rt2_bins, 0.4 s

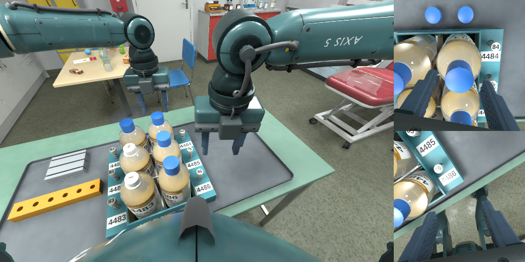R 322 -52 265, 0 0 -100, 1 -100 0, 56. L 503 130 239, 0 0 -100, 10 -99 0, 56. Base. Head 0 45. Camera 110 0 530, 71 0 -71, 0 -100 0

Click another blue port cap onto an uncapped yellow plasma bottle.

0 128 128 128 128 128 128 125 172 136 88 128 140 195 126 128 128 128 128 128
